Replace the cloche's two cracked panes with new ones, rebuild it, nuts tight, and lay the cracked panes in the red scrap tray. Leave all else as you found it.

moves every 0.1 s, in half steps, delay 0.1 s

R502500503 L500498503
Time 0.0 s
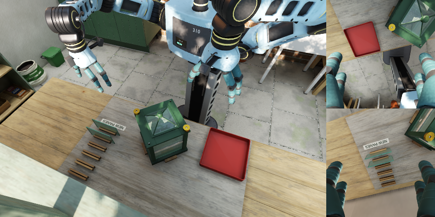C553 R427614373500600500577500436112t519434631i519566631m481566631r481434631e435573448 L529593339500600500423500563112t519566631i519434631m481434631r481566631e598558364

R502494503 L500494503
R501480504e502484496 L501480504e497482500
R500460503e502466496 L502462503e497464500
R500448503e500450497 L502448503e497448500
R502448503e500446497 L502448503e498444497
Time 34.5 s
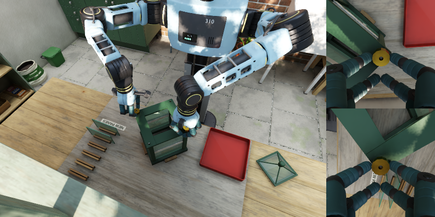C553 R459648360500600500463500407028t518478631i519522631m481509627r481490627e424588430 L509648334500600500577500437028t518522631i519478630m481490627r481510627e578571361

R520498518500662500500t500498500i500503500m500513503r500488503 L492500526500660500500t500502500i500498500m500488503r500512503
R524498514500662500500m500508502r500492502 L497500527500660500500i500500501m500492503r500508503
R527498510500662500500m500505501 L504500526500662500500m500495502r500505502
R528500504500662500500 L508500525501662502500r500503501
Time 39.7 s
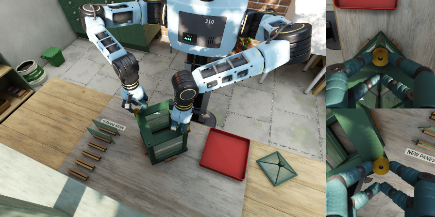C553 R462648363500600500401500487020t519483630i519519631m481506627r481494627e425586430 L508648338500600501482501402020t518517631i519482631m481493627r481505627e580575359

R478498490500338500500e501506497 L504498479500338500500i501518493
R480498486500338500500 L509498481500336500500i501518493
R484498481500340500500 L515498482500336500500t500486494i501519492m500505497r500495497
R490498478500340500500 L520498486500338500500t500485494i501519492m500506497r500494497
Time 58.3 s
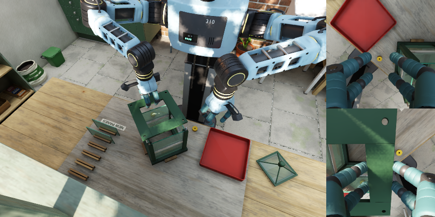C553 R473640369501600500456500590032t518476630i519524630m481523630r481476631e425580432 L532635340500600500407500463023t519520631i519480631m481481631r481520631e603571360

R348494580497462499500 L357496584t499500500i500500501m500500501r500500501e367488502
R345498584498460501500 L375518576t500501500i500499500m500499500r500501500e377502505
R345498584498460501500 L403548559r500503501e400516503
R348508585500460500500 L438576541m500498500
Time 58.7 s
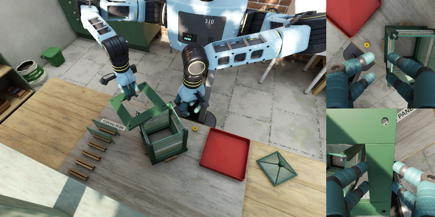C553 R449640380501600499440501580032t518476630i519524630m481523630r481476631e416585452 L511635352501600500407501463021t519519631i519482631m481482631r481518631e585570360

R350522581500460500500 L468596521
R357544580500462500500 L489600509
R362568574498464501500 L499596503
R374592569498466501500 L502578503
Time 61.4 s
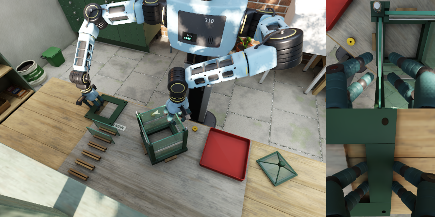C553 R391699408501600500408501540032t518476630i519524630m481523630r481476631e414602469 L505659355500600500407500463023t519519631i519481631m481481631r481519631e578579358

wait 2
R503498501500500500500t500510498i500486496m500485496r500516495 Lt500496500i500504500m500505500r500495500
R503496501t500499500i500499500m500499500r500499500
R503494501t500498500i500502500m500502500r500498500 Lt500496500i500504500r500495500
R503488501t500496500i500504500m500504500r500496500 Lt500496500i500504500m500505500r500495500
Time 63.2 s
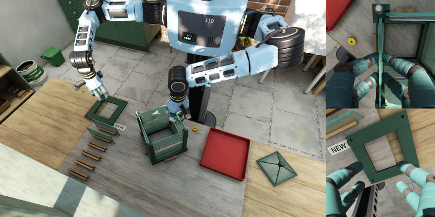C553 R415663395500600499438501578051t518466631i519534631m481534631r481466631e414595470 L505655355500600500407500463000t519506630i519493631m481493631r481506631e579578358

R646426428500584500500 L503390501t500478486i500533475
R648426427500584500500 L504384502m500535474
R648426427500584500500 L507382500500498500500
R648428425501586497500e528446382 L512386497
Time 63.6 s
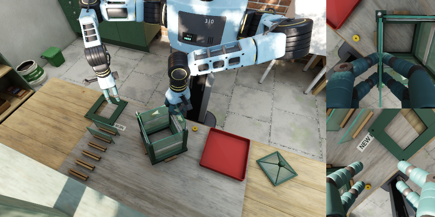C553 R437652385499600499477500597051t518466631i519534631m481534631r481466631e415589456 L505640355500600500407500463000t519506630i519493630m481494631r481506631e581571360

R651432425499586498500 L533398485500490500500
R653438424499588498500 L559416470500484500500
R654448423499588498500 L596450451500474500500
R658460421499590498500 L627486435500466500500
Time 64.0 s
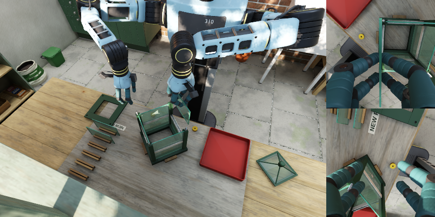C553 R459641374499600500522501598051t518466631i519534631m481534631r481466631e422581437 L510625353500600500409500458000t519506630i519493630m481494631r481506631e588566362

R660472420499590498500e591460375 L647514423500460500500e624512497
R661482419499590498500 L657528420502456499500
R658490421499590498500 L659534419501454497500
R653496424499588498500 L660536420499454498500
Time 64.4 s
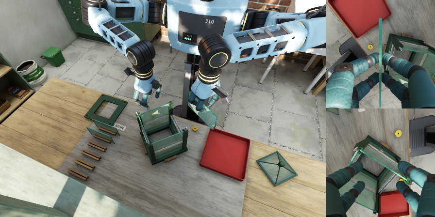C553 R482637362499600500564501577051t518466631i519534631m481534631r481466631e437575419 L531626341499600500420500440000t519506630i519493630m481494631r481506631e608568362

R637504433497580499500 L659538419499454498500
R615512444497566499500 L659538419499456498500e601540526
R580524462497546499500 L659538419499456498500e592540530
R547532477499528498500 L655536421499456498500e578538531
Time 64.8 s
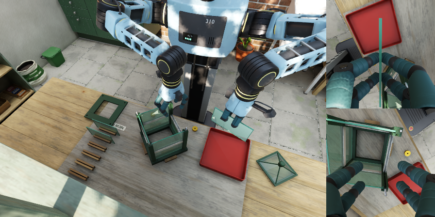C553 R503638352499600500589501545051t518466631i519534631m481534631r481466631e453575407 L556631329499600500436500423000t519506630i519493630m481494631r481506631e625575366

R520528491 L645534427499458498500
L627530435499462498500
R501508502497502499500 L600524448499470498500
L574516464499478498500
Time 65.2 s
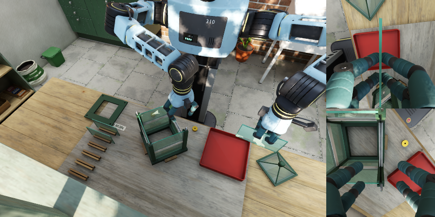C553 R507642350499600500593500537051t518466631i519534631m481534631r481466631e456577406 L577636318499600500454500411000t519506630i519493630m481494631r481506631e634580371

L545510478
L524504490
hold
hold
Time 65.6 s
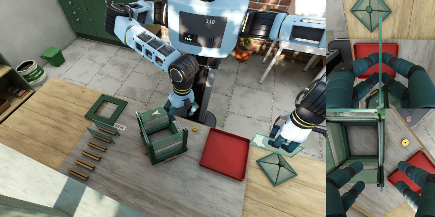C553 R507642350499600500593501537051t518466631i519534631m481534631r481466631e456577406 L585638314499600500460500408000t519506630i519493630m481494631r481506631e636582372

L499498503499500498500
hold
R499502503t501506500i500495500m500494500r500506500 Lt499479487r500464472
R499514503t501512500i500488500m500488500r500512500
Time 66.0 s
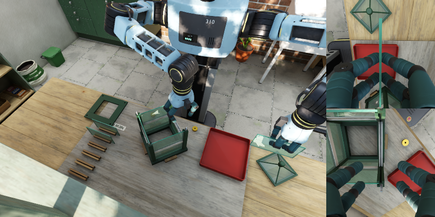C553 R507642350499600500593501537050t518467631i519533631m481533631r481466631e456577406 L585638314500600500460500408000t519506630i519493630m481494631r481506631e636582372

R499530503r500512500
R499552503t500510500i500489500m500489500r500511500
R499572503t500506499i500491498m500490498r500510498
R499586505t500503500i500497500m500496500r500504500
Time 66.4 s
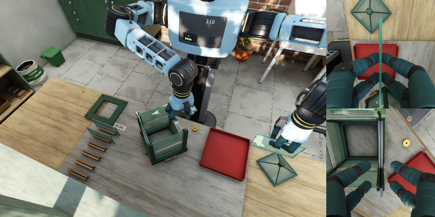C553 R507648349499600500593501537025t519480631i519520630m481520631r481479631e456579405 L585638314500600500460500408000t518506630i519494630m481494631r481506631e636582372

R499592505t500507498i500489497m500489497r500512496
R499596505t500515494i500477491m500477490r500524490
R499594503t500503499i500494498m500494498r500507498
R499584503t500494503i500507503m500508503r500492503
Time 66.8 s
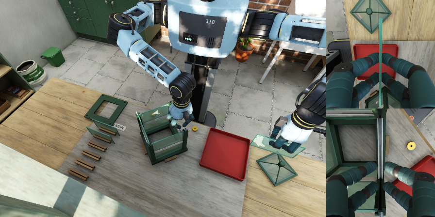C553 R507663350499600500593501537000t519490627i519505626m481507626r481494626e456586403 L585638314500600500460500408000t518506630i519494630m481494631r481506631e636582372

R499570503
R498552504
R498536504
hold
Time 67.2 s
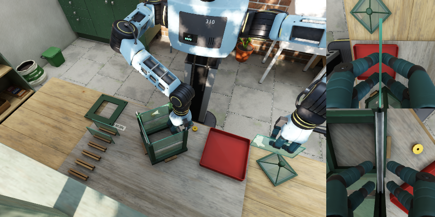C553 R507672350499600500593501537021t519481631i519518631m481518631r481482631e457591402 L585638314500600500460500408000t518506630i519494630m481494631r481506631e636582372

hold
R499502503i500501500
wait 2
Rt500506500i500495500m500495500r500505500
Lt500479488i500534474
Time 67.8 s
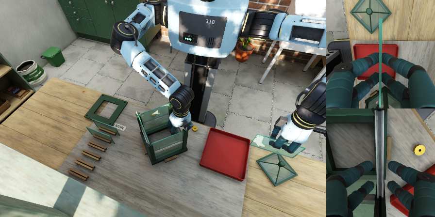C553 R507674350499600500593501537022t519481632i519519631m481519631r481481631e457592401 L585638314500600500460500408000t518506630i519494630m481494631r481506631e636582372

Rt500506500m500495500
Rt500506499i500495500m500495500r500505500
Rt500506500i500495500m500495500r500505500
Rt500506500i500495500m500495500r500505500
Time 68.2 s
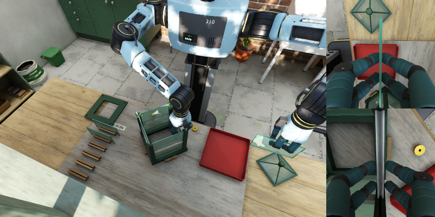C553 R507674350499600500593501537009t519488631i519513631m481513631r481487631e457592401 L585638314500600500460500408000t519506630i519494630m481494631r481506631e636582372

Rt500500499i500500499m500499500r500502500
Rt500506497i500491496m500490496r500508497
Rt500512494i500482491m500481491r500517492
Rt500517492i500475487m500475486r500523487
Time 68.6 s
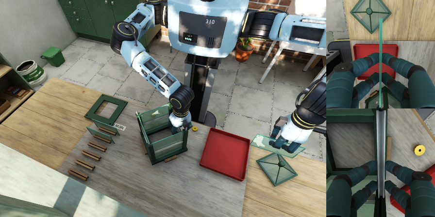C553 R507674350499600500593501537006t519489631i519512631m481512631r481489631e457592401 L585638314500600500460500408000t519506630i519494630m481494631r481506631e636582372

Ri500477488m500477487
hold
hold
R499496503
R499486503
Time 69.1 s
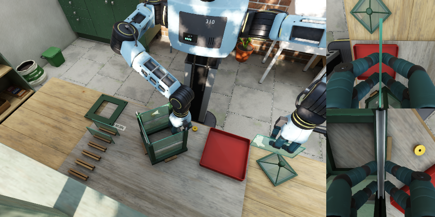C553 R507674350499600500593501537004t519490631i519511630m481511631r481490631e457592401 L585638314500600500460500408000t519506630i519494630m481494631r481506631e636582372

R499470503
R499446503
R499420503e494456510
R498402504
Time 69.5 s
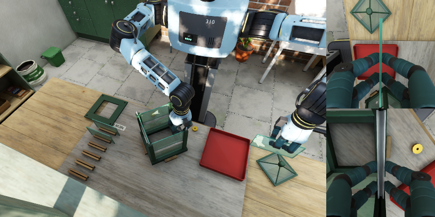C553 R507667349499600499593501537004t519490631i519511630m481510631r481490631e457588402 L585638314500600500460500408000t519506630i519494630m481494631r481506631e636582372

R499388503
R500386504
R499384503
R491386508
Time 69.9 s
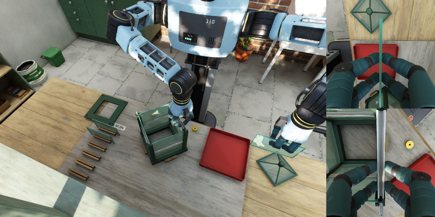C553 R508651350499600499593501537004t519490631i519511630m481510631r481490631e456580404 L585638314500600500460500408000t519506630i519494630m481494631r481506631e636581372

R476390514
R448406530502500499500
R413432546
R382458564
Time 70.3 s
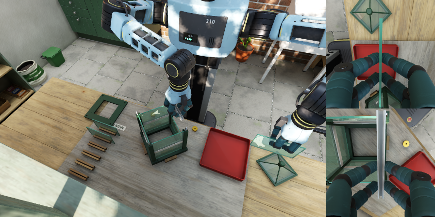C553 R502636352500600499593501537004t519490631i519511630m481510631r481490631e450573410 L585638314500600500460500408000t519506630i519494630m481494631r481506631e636581372

R357482577
R345498584
R340506587
R342520586e408520619
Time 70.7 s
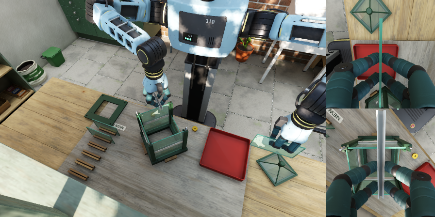C553 R479633363500600499593500537004t519490631i519511630m481510631r481490631e433573424 L585638314500600500460500408000t519506630i519494630m481494631r481506631e636581372

R346538586
R358566579
R377598570
R402630555
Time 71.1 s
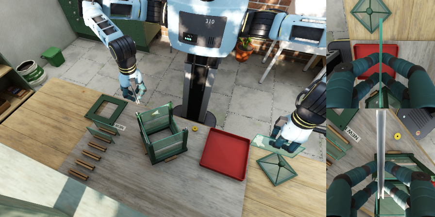C553 R457641374500600499593500537004t519490631i519511630m481510631r481490631e421579442 L585638314500600500460500408000t519506630i519494630m481494631r481506631e636581372

R433654539
R460668526
R481676516e497556479
R493674511500500500500e506554462
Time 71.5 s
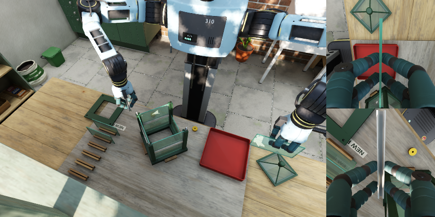C553 R448665378500600500593500537004t519490631i519511630m481510631r481490631e417589445 L585638314500600500460500408000t519506630i519494630m481494631r481506631e636581372

R500666507
R501644506
R501618506
R500590504
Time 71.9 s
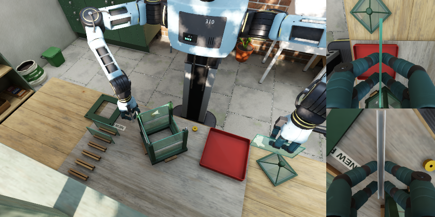C553 R448688378500600501593499537004t519490631i519511630m481510631r481490631e419596439 L585638314500600500460500408000t519506630i519494630m481494631r481506631e636582372

R502566503
R502544503
R501524502
hold
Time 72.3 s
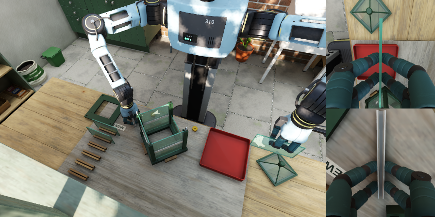C553 R448697379500600500593500537004t519490631i519511630m481510631r481490631e420600437 L585638314500600500460500408000t519506630i519494630m481494631r481506631e636582372

hold
hold
Rt500512494i500483492m500483491r500517491
R499498503t500504499i500494498m500494498r500506498
R499496503t500499500i500501500m500501500r500499500
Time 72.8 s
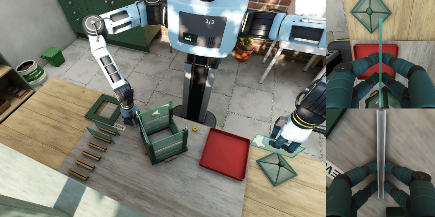C553 R448697379500600500593500537005t519490631i519511631m481511631r481490631e420600437 L585638314500600500460500408000t519506630i519494630m481494631r481506631e636582372

R499490503t500497500i500503500m500503500r500497500
R501474502t500495500i500505500m500505500r500495500 Lt501480488i499534473m499535474r499464472
R501454502t500491500i500508500m500508500r500492500
R504426500t500493500i500506500m500506500
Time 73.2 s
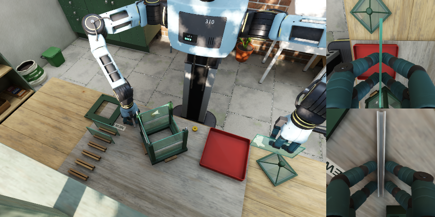C553 R448694379500600500593500537015t519485631i519516631m481516631r481485631e419599438 L585638314500600500460500408000t519506630i519494630m481494631r481506631e636582372

R508398498t500496500i500503500r500496500e493458520
R517370493m500501500e497446515
R530350487
R543342479
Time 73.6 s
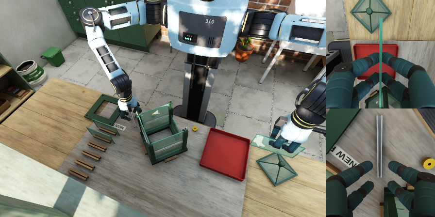C553 R450677377500600499593500537023t519481631i519519631m481519631r481481631e418592441 L585638314500600500460500408000t519506630i519494630m481494631r481506631e636581372

R557338474
R567340468
R575344465
R587354458e544434441
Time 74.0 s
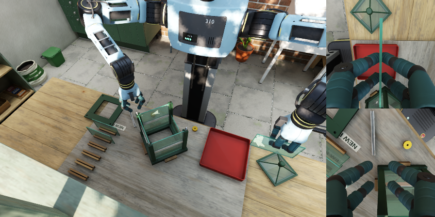C553 R459653373500600500593500537023t519481631i519519631m481519631r481481631e421583438 L585638314500600500460500408000t519506630i519494630m481494631r481506631e636581372

R602368452
R621394441
R637420433
R648450427
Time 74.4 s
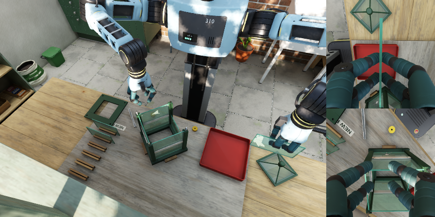C553 R476635365500600500593500537023t519481631i519519631m481519631r481481631e431574427 L585638314500600500460500408000t519506630i519494630m481494631r481506631e636581372

R651476425
R646502428
R632526436
R602554452
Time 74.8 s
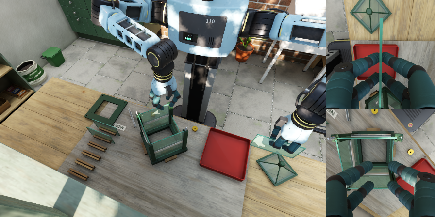C553 R498633354500600501593500537023t519481631i519519631m481519631r481481631e448573411 L585638314500600500460500408000t519506630i519494630m481494631r481506631e636581372

R570578468
R539596484
R517606493
R504612500
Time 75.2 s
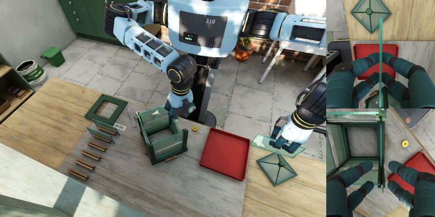C553 R507646350500600501593500537023t519481631i519519631m481519631r481481631e455579405 L585638314500600500460500408000t519506630i519494630m481494631r481506631e636581372

R501614502e510548482
R500614504
R499612503
R499602505
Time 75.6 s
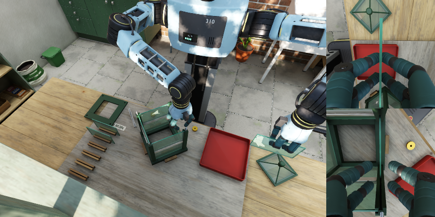C553 R507663349500600501593500537023t519481631i519519631m481519631r481481631e456586403 L585638314500600500460500408000t519506630i519494630m481494631r481506631e636581372

R498588504
R498568504
R498548504
hold
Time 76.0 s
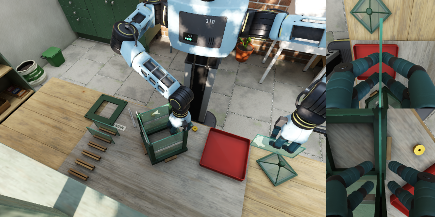C553 R507675349500600500593500537023t519481631i519519631m481519631r481481631e458592401 L585638314500600500460500408000t519506630i519494630m481494631r481506631e636581372

R500512504
R499504503
hold
hold
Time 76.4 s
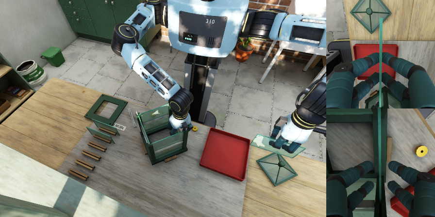C553 R507677349500600500593500537023t519481631i519519631m481519631r481481631e458593401 L585638314500600500460500408000t519506630i519494630m481494631r481506631e636581372

hold
Rt500505500i500495500m500495500r500505500
hold
Rt500505500i500495500m500495500r500505500
Rt500505500i500495500m500495500r500505500
Rt500505500i500495500m500495500r500505500
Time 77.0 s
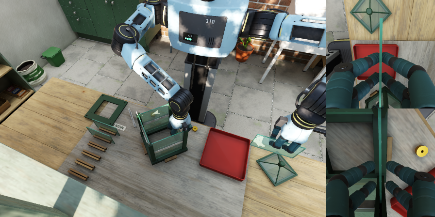C553 R507677349500600500593500537013t519486631i519515631m481515631r481486631e458593401 L585638314500600500460500408000t519506630i519494630m481494631r481506631e636581372

Rt500505500i500495500m500495500r500505500
Rt500505500i500495500m500495500r500505500
Rt500505500i500495500m500495500r500505500
Rt500505500i500495500m500495500r500505500
